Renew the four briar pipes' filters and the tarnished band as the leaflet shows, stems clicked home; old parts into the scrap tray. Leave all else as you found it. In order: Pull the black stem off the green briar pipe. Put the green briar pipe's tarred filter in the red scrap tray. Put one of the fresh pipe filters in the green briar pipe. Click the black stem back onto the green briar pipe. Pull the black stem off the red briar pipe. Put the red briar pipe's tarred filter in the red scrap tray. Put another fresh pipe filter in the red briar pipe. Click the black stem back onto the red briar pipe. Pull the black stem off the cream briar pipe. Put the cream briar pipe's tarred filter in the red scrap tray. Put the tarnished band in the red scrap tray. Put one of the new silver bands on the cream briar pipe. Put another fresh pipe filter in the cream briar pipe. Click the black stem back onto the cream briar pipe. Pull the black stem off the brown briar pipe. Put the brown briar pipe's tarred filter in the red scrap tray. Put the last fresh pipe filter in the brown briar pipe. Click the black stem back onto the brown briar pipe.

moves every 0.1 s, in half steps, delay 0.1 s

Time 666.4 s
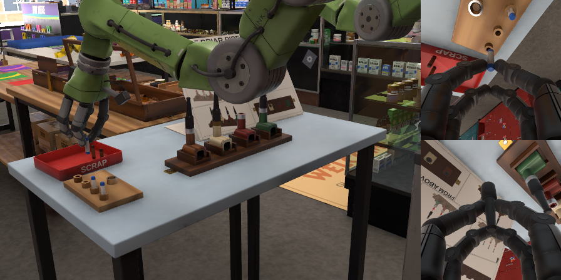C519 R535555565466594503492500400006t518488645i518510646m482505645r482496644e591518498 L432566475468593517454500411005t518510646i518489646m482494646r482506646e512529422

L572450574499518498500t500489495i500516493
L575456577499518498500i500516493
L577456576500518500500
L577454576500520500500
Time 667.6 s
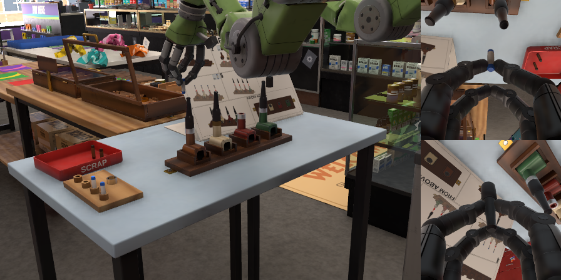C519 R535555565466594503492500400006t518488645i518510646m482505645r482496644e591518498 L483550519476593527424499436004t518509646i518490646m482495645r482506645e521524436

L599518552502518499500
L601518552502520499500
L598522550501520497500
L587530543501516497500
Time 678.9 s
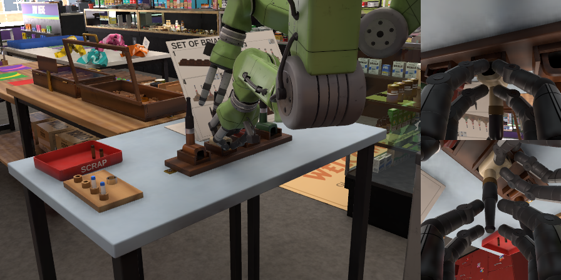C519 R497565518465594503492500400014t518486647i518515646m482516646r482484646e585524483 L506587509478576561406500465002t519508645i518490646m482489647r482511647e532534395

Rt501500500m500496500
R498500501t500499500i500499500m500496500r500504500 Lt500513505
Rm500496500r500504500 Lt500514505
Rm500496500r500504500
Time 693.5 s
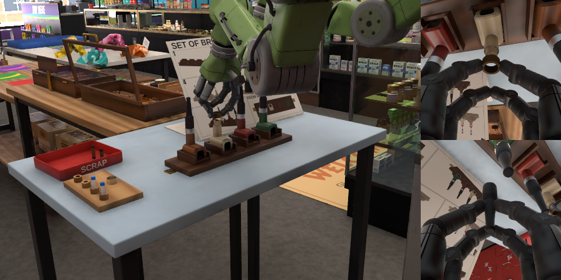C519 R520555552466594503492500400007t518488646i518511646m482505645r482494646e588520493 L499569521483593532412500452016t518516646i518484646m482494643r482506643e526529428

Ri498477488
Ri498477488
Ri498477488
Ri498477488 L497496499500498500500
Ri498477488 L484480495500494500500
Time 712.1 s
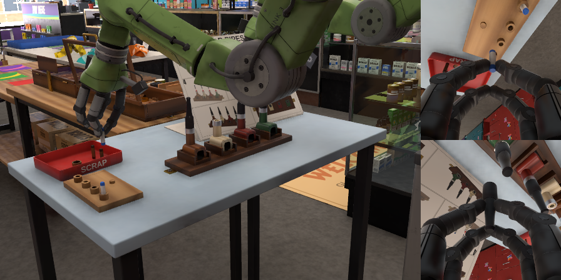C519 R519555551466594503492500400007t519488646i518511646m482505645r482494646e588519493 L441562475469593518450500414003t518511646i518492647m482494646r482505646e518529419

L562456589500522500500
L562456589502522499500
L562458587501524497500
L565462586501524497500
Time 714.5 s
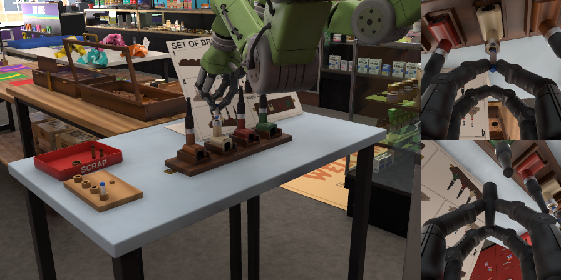C519 R520555552466594503492500400007t519488646i518511646m482505645r482494646e588519493 L499567522482593532412500452003t518512647i518492647m482494646r482505646e526529429

L501508497i498518491
L501506497i498518491
Li498518491
Li498518491
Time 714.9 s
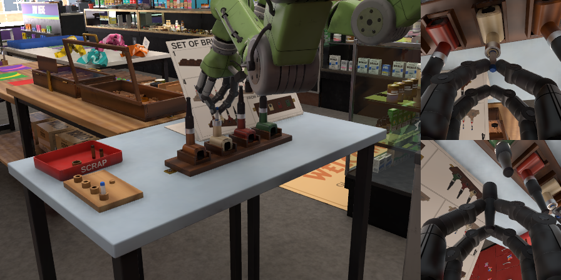C519 R520555552466594503492500400007t519488646i518511646m482505645r482494646e588519493 L499568522483593532412500452003t518512647i518492647m482494646r482505646e526530429

Li498518491
Li498517491
L499506498t500494497i499509496m500507497r500493497
Rt499515493i501476487 L499518498t500499500i500500501m500501500r500499500
L501522497t500501500i500499500m500499500r500501500
Ri501476487 Lt500502500i500499500m500498500r500501500
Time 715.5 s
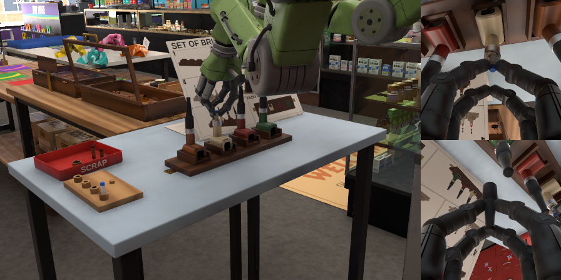C519 R520555552466594503492500400007t518488646i518511646m482505645r482494646e588519493 L499571521483593531412500452006t518513647i518490648m482493646r482506646e526530428

Ri501476487 Lt500502499i500499499m500498499r500502499
Ri501476488 Lt500503499i500498499m500498499r500503499
R490498489i501476488 L502486493t500505500i500492499m500493500r500509500
R472498471i501476488 L508464485503500501500m500493501
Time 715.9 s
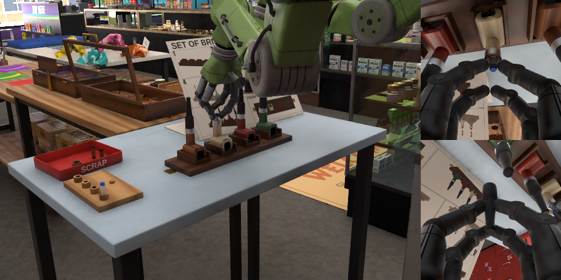C519 R519555551466594503492500400007t518488646i518511646m482505645r482494646e588519493 L499571521482593532412500452012t518516646i518488647m482490645r482509645e526530428

R449498453 L514464460510500505500t500501500m500493501r500507501
R431496436 L519490422518498509500t500499500i500498500
R424496426 L509522398523492514500
R424496419t500517492i501474486m500476486r500524486 L487542393526488517500
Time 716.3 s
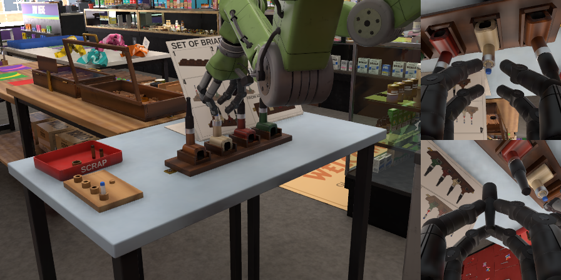C519 R504555538466594503492500400007t518488646i518511646m482505645r482495646e584519491 L501569506474587543414500449018t518517646i518483647m482483646r482516646e530533409

R438498417t500520490i501469482m500472482r500528482 L466554408526486515500r500501500
R460498416t500524487i501465478m500468478r500532478 L456562430523486514500
R485498427t500523488i501466479m500469479r500531479 L460560460518490511500
R499498444t500517492i501474486m500476486r500523486 L470548491
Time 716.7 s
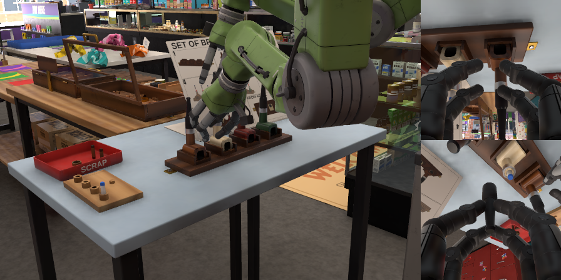C519 R496555523466594503492501400007t518488646i518511646m482504645r482495645e582520486 L493580494465578551418501443018t518517646i518483647m482483646r482517646e536532388

R504498465t500515493i501476488m500479488r500521488 L480530509504498505500
R503500484i501476488
R503500495i501476488
hold
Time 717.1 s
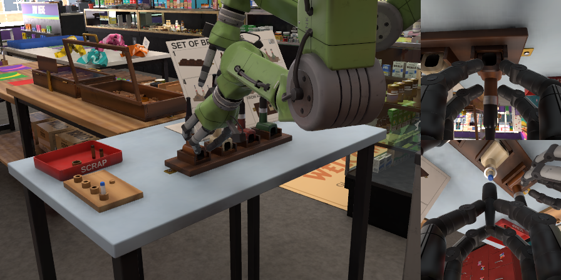C519 R497555519466594503492500400007t518488646i518511646m482505645r482495645e583521484 L490584496463577552418500442018t518517646i518483647m482483646r482517646e536532389

hold
hold
hold
R504498499
hold
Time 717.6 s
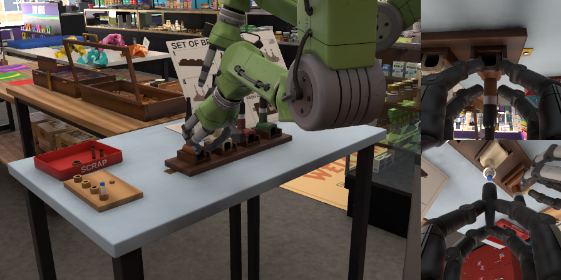C519 R497555518466594503492500400007t518488646i518511646m482505645r482495645e583521484 L490584495463577552418500442018t518517646i518483647m482483646r482517646e536532389

hold
hold
R503516497 Lt500495500i500505500m500504500r500496500
R503532497
R502534499 Lt500495500i500505500m500504500r500496500
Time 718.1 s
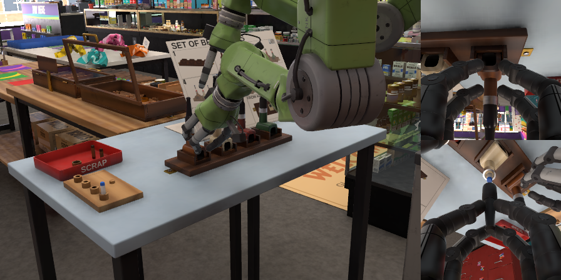C519 R497558518466594503492500400007t518488646i518511646m482505645r482495645e584522483 L490584495463577552418500442012t518514647i518486647m482485646r482515646e536532389

R502528499 Lt500499500i500502499m500501500r500499500
R502526499 Lt500496498i500507497m500506498r500494498
R504526499 Lt500499500i500502500m500502500r500498500
R502526499 Lt500498499i500503499m500503499r500497499
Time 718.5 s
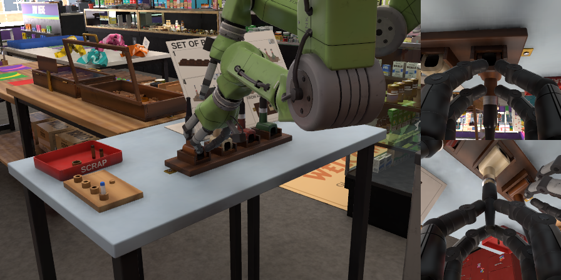C519 R497564518466594503492500400007t518488646i518511646m482505645r482495645e585523483 L490584495463577552418500442003t518510645i518491645m482490645r482510645e536532389

R502526499 Lt500495498i500507497m500507497r500493497
R501526497 Lt500500501i500499501m500500501r500500501
R503532497t501519491i500472484m500474484r500526484 Lt500499500i500502500m500502500r500498500
R504530499t501523488i500468481m500470480r500530480 Lt500496499i500507498m500507498r500493498
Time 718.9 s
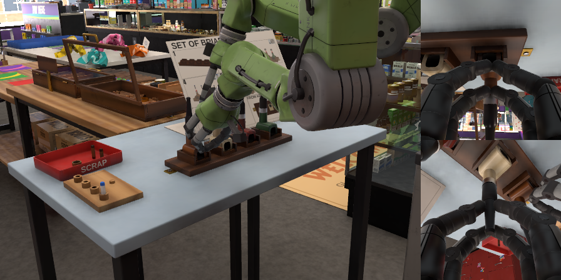C519 R497566518465594504492501400007t518488646i518511646m482505645r482495645e585524483 L491583495462576552418500442001t518509646i518492646m482491646r482509646e536532389

R502528499t501526486i500464477m500466476r500534476 Lt500501501i500497501m500498501r500502501
R502518499t501529483i500460473m500462471r500537472
R504506499t501531480i500457468m500459466r500540467
R502496499t500533479i500455465m500458464r500542465 L499500503
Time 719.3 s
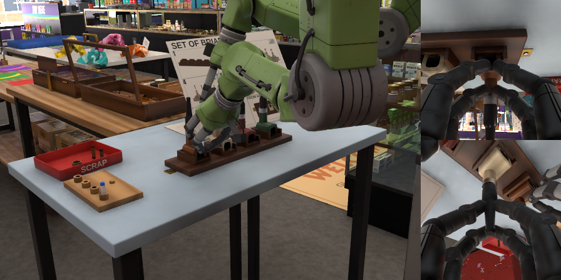C519 R497566518466594503492500400007t518488645i518511646m482504645r482495645e585524483 L491584495463576552418500442003t518510647i518490646m482490646r482510646e536532389

R502488499 Lt500501500
R501488497t500532480
Rt500527484i500460472m500463472r500536473
Rt500521489i500467480m500470480r500529481
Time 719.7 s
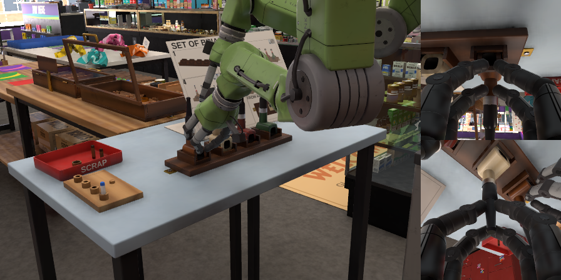C519 R497564518466594503492500400006t518489645i518511646m482504645r482495645e585524483 L490584495463577552418500442005t518511647i518490646m482490646r482510646e536532389

Rt500515493i500475487m500478487r500521488
Rt500514494i500476488m500479488
Rt500511496i500482492m500484492r500516492
R502504499t500504498i500494497m500494497r500506497
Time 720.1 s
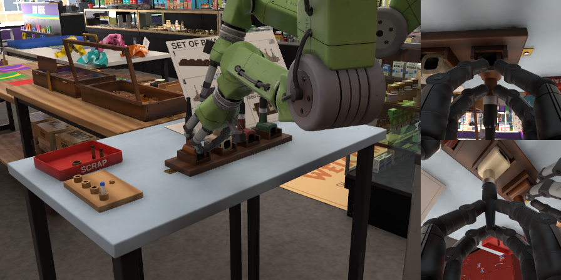C519 R497564518466594503492500400008t518487646i518511646m482505646r482495645e585524483 L490584495463577552418500442005t518511647i518490646m482490646r482510646e536532389

R502508499t500500499i500501500m500500499r500501500
R504508499t500500499m500501500r500499500
Rt500499499i500502500m500501500r500499500
Rt500499500i500502500m500501500r500498500
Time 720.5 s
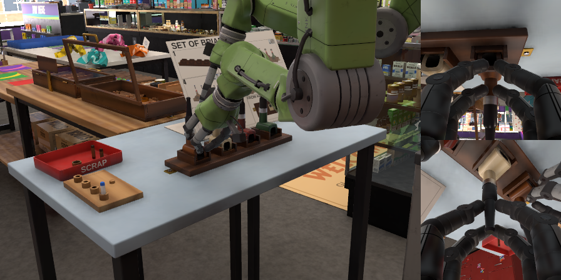C519 R497566518466594503492500400011t518486646i518513646m482507646r482493646e585524483 L490584495463577552418500442005t518511647i518490646m482490646r482510646e536532389

R501496497t500495500i500506500m500506500r500493500
R499474498t500491500i500507500m500512500r500489500
R499446498t500492501r500489501
R496422495t500497501m500509501
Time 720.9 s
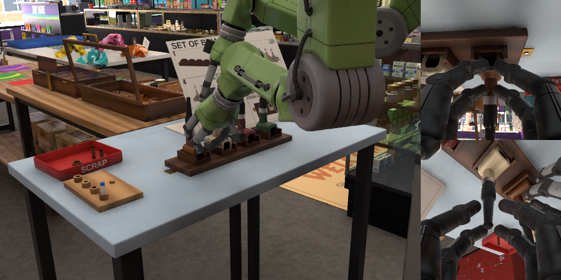C519 R497561518466594503492500400025t518478646i518519646m482516646r482484646e585523483 L490584495463577552418500442005t518511647i518490646m482490646r482510646e536532389

R487412485t500501501
R459436463t500503500r500498500
R433472442m500501500
R424502434
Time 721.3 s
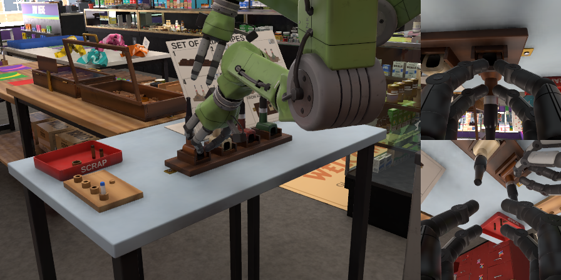C519 R489548512466594503492500400025t518479646i518520646m482520647r482480647e577518484 L491584495462577552418500442005t518511647i518490646m482490646r482510646e536532389

R430522439498498501500 L499502498
R461554464 L502512499
R494578489 L504524501
R511574503 L504524501
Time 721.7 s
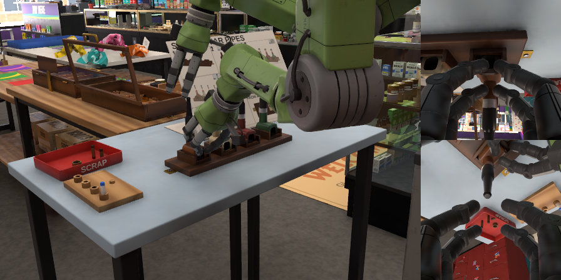C519 R479558504467594502493500400025t518480646i518520646m482520647r482480647e572520482 L490586495463577552419500442005t518511647i518490646m482490646r482510646e536532389

R510552505 L504518501
R506526504 L504512499499500498500
R503510501 L503512497
hold
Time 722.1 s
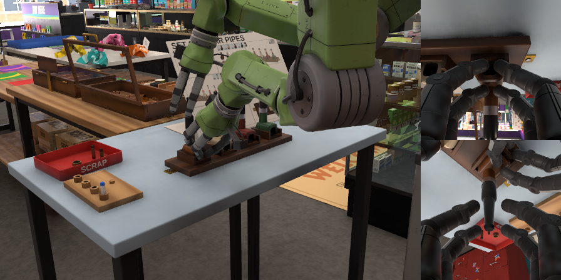C519 R481565504466594502493500400025t518480646i518520646m482520647r482480647e574522482 L490587496462576553419500442005t518511647i518490646m482491646r482511646e536532389

hold
Lm500498501
hold
Lr500499501
R501498504
Lm500498502
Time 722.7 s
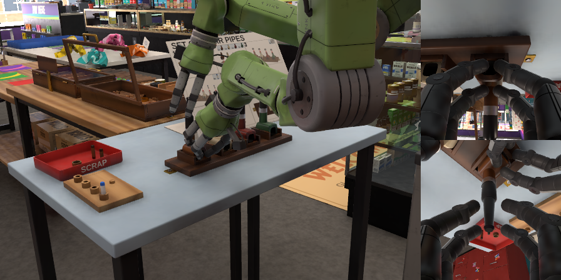C519 R481565504466594502493500400025t518480646i518520646m482520647r482480647e574522482 L490587496462576553418500442005t518511647i518490646m482490646r482511646e536532389

hold
Lm500498502r500500501
Lm500497501
R502502499t500504500i500496500m500495500r500505500
hold
R503502501502500499500t501504500m500495500r500505500
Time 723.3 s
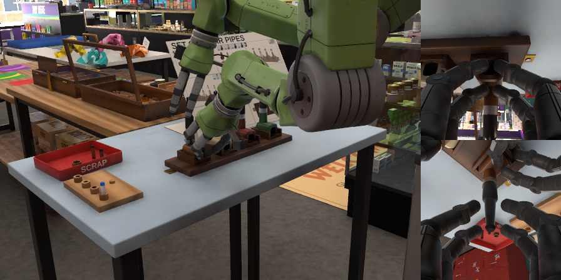C519 R481565504466594502493500400020t518483646i518518646m482517647r482483647e574522482 L490587496462576553418500442005t518511647i518490646m482490646r482510646e536532389

Rt501504500i500496500m500495500r500505500 Lr500500501
Rt500504500i500496500m500495500r500505500 Lm500497502
R500498500t500504500m500495500r500505500 Lm500496502
Rt500504500i500496500m500495500r500505500
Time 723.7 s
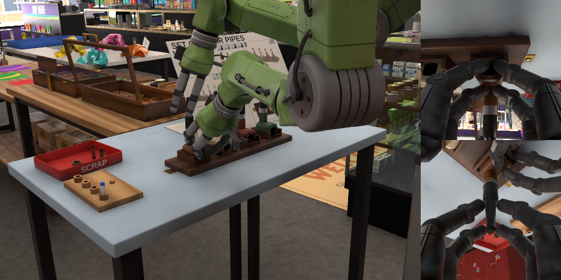C519 R481565505466594503493501400012t518486647i518514646m482512647r482488647e574522482 L490587496462576553419500442005t518511647i518490646m482490647r482510647e536532389

Rt500499500i500496500m500495500r500505500
Ri500501500m500495500r500505500
Ri500501500m500495500r500505500 Lr500500501
Rt500515494i500482492m500483491r500517491
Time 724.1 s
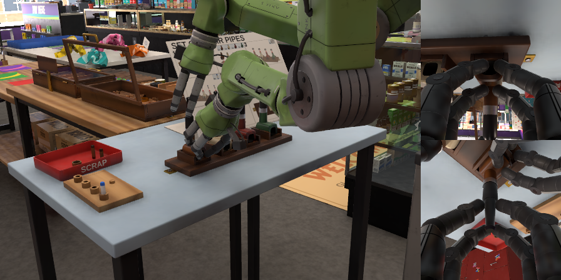C519 R481565505466594503493501400013t519485647i518514647m482507647r482493647e574522482 L490587496462576553419500442005t518511647i518490646m482490647r482510647e536532389

Rt500528486i500464479m500467477r500533477
Rt500536477i500454465m500457462r500543462
Rt500534478m500458464r500542464 Lm500495501
R503498501i500454465
R503496501 Lr500501501
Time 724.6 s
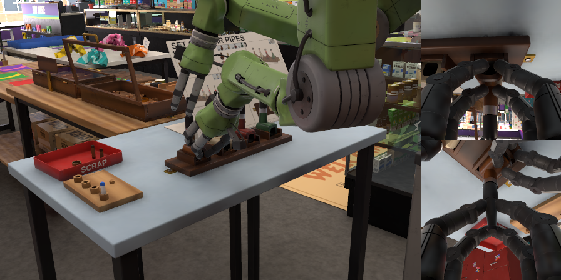C519 R481565505466594503493500400006t519490645i518512646m482504645r482496645e574522482 L490587496462576553419500442005t518511647i518490646m482490647r482510647e536532389

R501492502t500527484i500459473m500464473r500536473
R501488502t500522489i500466480m500471481r500529481
R503484501t500516493i500474487m500479488r500521488
R502482499t500515493i500475487m500480488r500520488 Lm500497502
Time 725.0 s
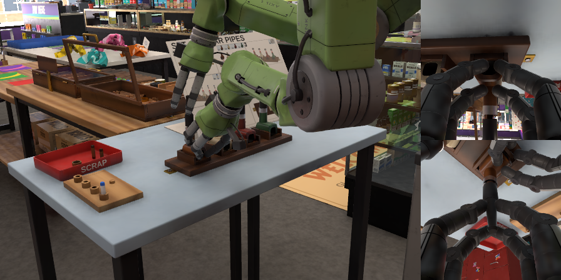C519 R481563505466594503493500400007t519489646i518512646m482505645r482495645e574521482 L490587496462576553419500442005t518511647i518490646m482489646r482510647e536532389

R500476500i500475488m500479488 Lr500502501
R501472502
R501476502
Lm500497502
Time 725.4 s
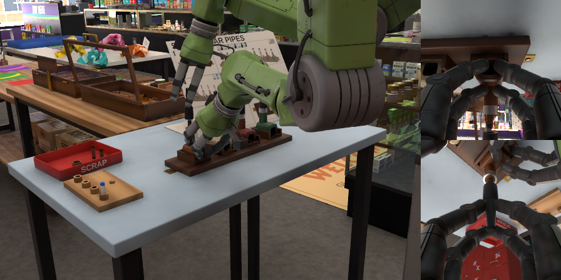C519 R481558505466594503493501400007t519489646i518512646m482505645r482495645e573520482 L490587496462576553419500442005t518511647i518490646m482489647r482510647e536532389

R500496500
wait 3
Lm500496501
hold
hold
R497496524 L501484497494500496500t500505500i500494500m500490501r500507501
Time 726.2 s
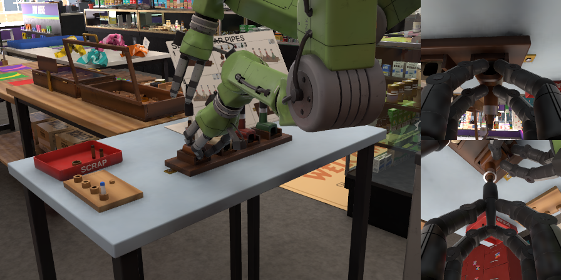C519 R481557505466594503493500400007t519489646i518512646m482505645r482495645e573520482 L490587496462576553418500442005t518511647i518490646m482489646r482511646e536532389

R498490551 L500452500490500495500t500508500i500491500m500486501r500512501
R512488576 L494414508484500490500i500492500m500490500r500510500
R534488586 L490400514478500484500m500498499r500504499
R560492584 L477414535473502481500t500502500m500502499
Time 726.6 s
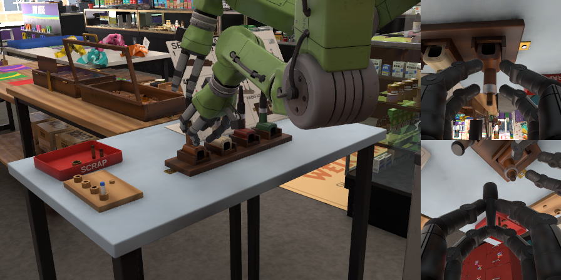C519 R483556518466594503493500400007t519489646i518512646m482505645r482495645e572518487 L489574496468583545418500442021t518518647i518481646m482478647r482521647e534532396

R576496574 L468444552470502480500
R581498569t500518491i500473485m500477486r500523486 L465472555476502483500m500502500r500499500
R575500564t500522489i500469482m500472482r500528482 L470488545483502487500
R558500549t500525486i500465478m500468478r500532478 L483496524489500493500
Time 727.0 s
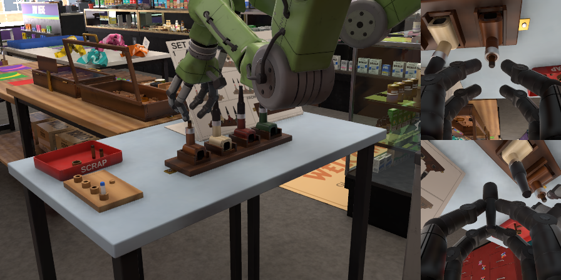C519 R498555533466594502493500400007t519489646i518512646m482505645r482495645e580520490 L483567506479593531417501444022t518519647i518481646m482481647r482519647e526531419

R539500530t500528484i500461474m500465474r500535474
R521498512t500530481i500457469m500461469r500539470
Rt500525486i500463476m500467477r500533477
Rt500519491i500471484m500475485r500525485
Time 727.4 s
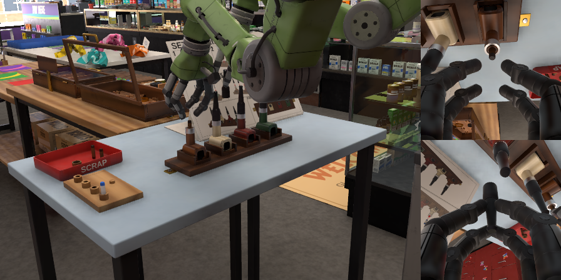C519 R504555538466594503493500400006t519490646i518512646m482505645r482495645e583520490 L482567507480594529418500443022t518519647i518481646m482481647r482519647e524530421

Rt500515493i500475488m500480489r500520489
hold
Rm500479488
L501508497t500495500i500505500m500505500r500495500
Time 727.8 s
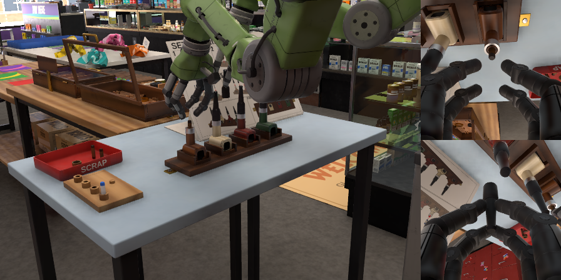C519 R503555538466594503493500400007t519489646i518512646m482505645r482495645e583520491 L482567508480594529418500443022t518519647i518481646m482481647r482519647e524530422

L501524497
L499530498t500495500m500505500r500495500
L499522498t500495500i500505500m500505500r500495500
L500510500t500495500i500505500m500505500r500495500
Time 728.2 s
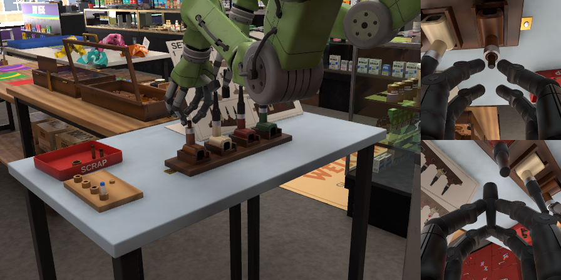C519 R504555538466594503493500400007t519489646i518512646m482505645r482495645e583520490 L482572507480594529418500443011t518513647i518486647m482486647r482514647e525531421

Lt500495500i500505500m500505500r500495500
Lt500495500i500505500m500506500r500495500
Lt500500499i500500499m500506500r500495500
L501494497t500500499i500500499m500505500r500495500
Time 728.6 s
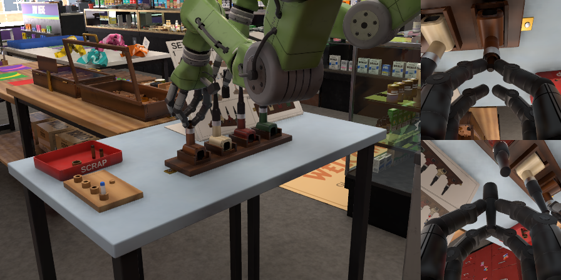C519 R504555538466594503493500400007t519489646i518512646m482505645r482495645e583520491 L482572508480594529418500443006t518510647i518488647m482492647r482508647e525531421

L501488497t500495498i500507497m500504498r500496498
L501480497t500490497i500513496m500509495r500491495
L502472499t500486494i500519492m500515491r500485491
L502470499t500487494
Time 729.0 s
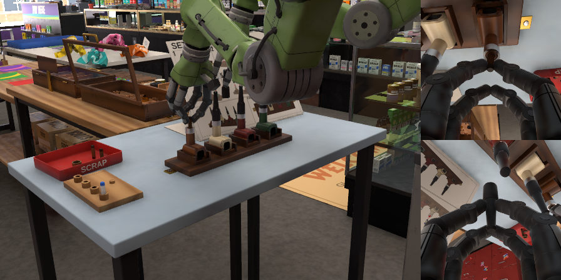C519 R503555538466594503493500400007t519489646i518512646m482505645r482495645e583520491 L482568507480593529418500443004t518509647i518489647m482495646r482506646e525531421

L502472499i500519492
L501480497r500486493
hold
hold
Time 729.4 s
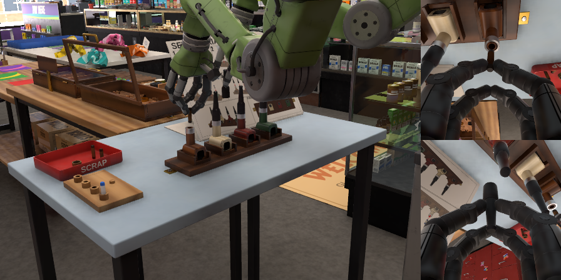C519 R504555538466594503493500400007t519489646i518512646m482505645r482495645e583520491 L482564507480593529418500443003t518509647i518489647m482495645r482506645e524530422

hold
L476496504503494501500
L449494510503486501500
L421500515503480503500
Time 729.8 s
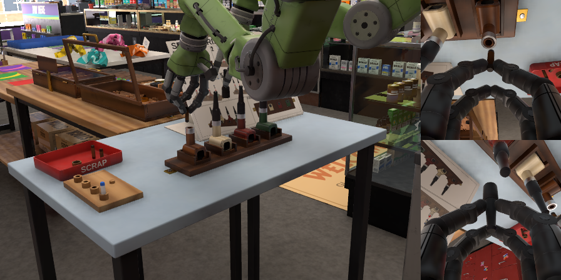C519 R504555538466594503493500400007t519489646i518512646m482505645r482495645e583520491 L477564509478593529420500440003t518509647i518489647m482495645r482506645e522530424

L403510519504474505500
L395514519504472505500
L395514519504472505500
L395512519504472505500
